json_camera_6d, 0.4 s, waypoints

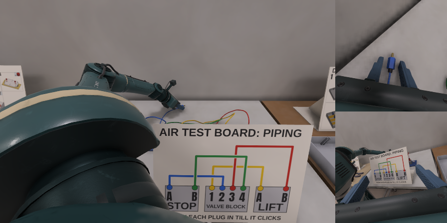R 435 254 20, -39 -51 77, 91 -11 39, 110. L 72 -33 857, 64 31 70, 47 56 -68, 36. Base. Head 55 40. Camera 543, 0 -77 -64
{"right": {"position": [0.435, 0.254, 0.020], "rotation": [0.111, -0.854, -0.508, 0.914, -0.114, 0.390], "gripper": 0.110}, "left": {"position": [0.072, -0.033, 0.857], "rotation": [0.608, -0.766, -0.212, 0.470, 0.561, -0.681], "gripper": 0.036}, "base": [0.000, 0.000, 0.000], "head": [0.968, 0.697]}

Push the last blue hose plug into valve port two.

{"right": {"position": [0.435, 0.254, 0.020], "rotation": [0.111, -0.854, -0.508, 0.914, -0.114, 0.390], "gripper": 0.110}, "left": {"position": [0.072, -0.033, 0.857], "rotation": [0.614, -0.761, -0.208, 0.470, 0.565, -0.678], "gripper": 0.000}, "base": [0.000, 0.000, 0.000], "head": [0.966, 0.697]}
